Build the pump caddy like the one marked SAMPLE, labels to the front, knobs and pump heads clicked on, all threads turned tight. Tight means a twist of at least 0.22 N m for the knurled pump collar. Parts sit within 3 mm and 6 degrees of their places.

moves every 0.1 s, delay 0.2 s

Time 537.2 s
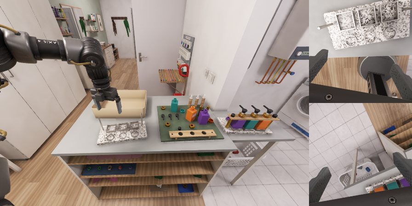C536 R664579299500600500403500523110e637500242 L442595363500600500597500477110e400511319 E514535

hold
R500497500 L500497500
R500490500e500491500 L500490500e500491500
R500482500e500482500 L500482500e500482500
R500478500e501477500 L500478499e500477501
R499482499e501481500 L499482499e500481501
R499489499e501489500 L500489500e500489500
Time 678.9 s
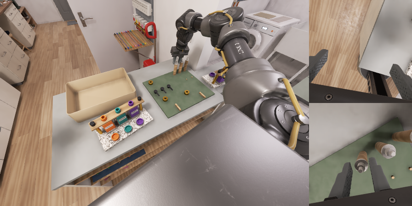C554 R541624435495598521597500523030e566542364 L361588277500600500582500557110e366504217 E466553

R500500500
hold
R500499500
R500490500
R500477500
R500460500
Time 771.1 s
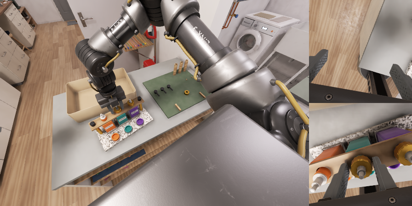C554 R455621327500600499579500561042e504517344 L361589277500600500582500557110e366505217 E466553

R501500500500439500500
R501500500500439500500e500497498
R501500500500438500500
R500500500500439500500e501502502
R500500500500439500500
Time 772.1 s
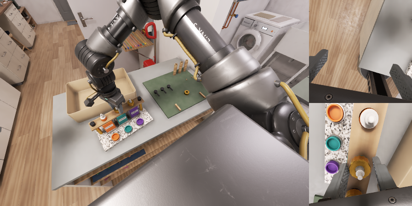C554 R455621327500600500409500542042e502512341 L361589277500600500582500557110e366505217 E466553

R500500500500443500500
R500499500500461500500
hold
hold
R500500500500500500486
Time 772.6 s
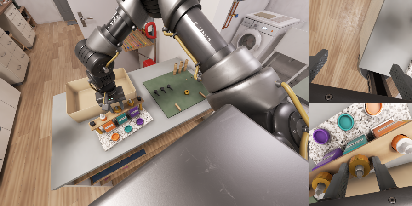C554 R455620327500600500408500460042e502511340 L361588277500600500582500557110e366505217 E466553

hold
hold
hold
R500500499500504500500
R500500500500521500500
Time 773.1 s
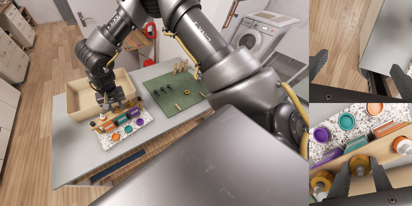C554 R454620327500600500409500459034e502511340 L361588277500600500582500557110e366505217 E466553

R500500500500541500500
R500500500499554500492
R500500500499557501500
R500500499500557501500
R500500499500557500500
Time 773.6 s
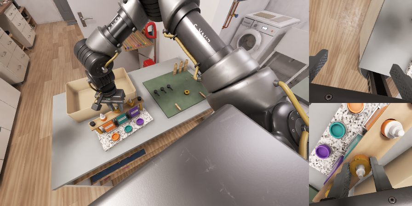C554 R455620327501600500401501512034e502513342 L361588277500600500582500557110e366505217 E466553

R500500499500557500500e503509507
R500500500500557501500
R500500500500558501500
R500500500500557500500
R500500500499557500500e502509505
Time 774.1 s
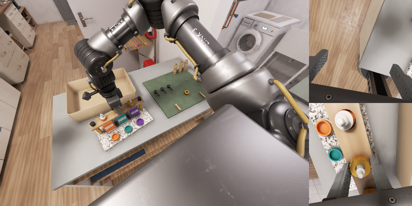C554 R455621327500600500453500588034e504519345 L361589277500600500582500557110e366505217 E466553

R500500500500557500500
R500500500500557500500
R499500499500557500500
R500500499500558501500
R500500499500557501500e503508504
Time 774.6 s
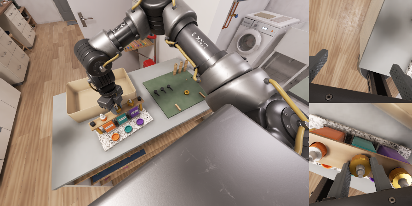C554 R455621327501600500545500589034e505524348 L361589277500600500582500557110e366505217 E466553

R500499500500557501500
R499499500499557501500
R499499500499557501500e502499501
R499499500500555501500
R499499499500543500500
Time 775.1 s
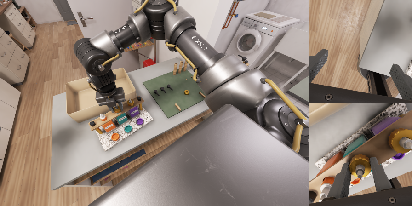C554 R455621327500600500599500515034e506528350 L361588277500600500582500557110e366505217 E466553

R500499499500531500500
R500499500500523501500e501502501
R500499500500522501500
R500500500500497500500
hold
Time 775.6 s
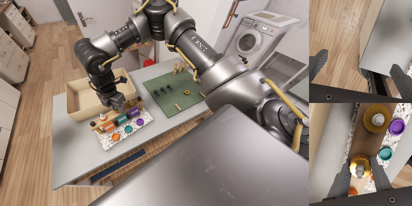C554 R455621327500600500590500457034e506529350 L361589277500600500582500557110e366505217 E466553

hold
hold
hold
R501500500500503500490
R501500500500507500500
R500500500500510500500
